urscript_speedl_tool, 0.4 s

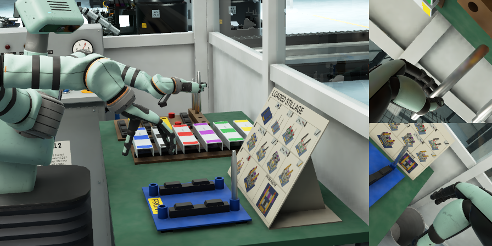R -94 403 1290, -1 100 0, 99 1 16, 81, tips 13 -10 103, 18 89 104, 3 90 105. L 39 475 2337, 35 5 94, -93 -6 35, 12, tips 13 -27 104, 18 -52 106, 4 -52 106. Base. Camera 648, -1 26 97, 100 3 0

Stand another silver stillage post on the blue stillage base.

speedl(in_tool([-0.001, -0.001, 0.000, 0.00, 0.00, 0.00]), a=5) # right
rq_move(0) # right
set_thumb([0.000, 0.000, 0.000]) # right
set_index([0.000, 0.000, 0.000]) # right
set_middle([0.000, 0.000, 0.000]) # right
speedl(in_tool([-0.007, -0.052, -0.225, 0.34, -0.01, 0.03]), a=5) # left
rq_move(255) # left
set_thumb([0.000, 0.000, 0.000]) # left
set_index([0.000, 0.000, 0.000]) # left
set_middle([0.000, 0.000, 0.000]) # left
set_base([0.000, 0.000, 0.000])
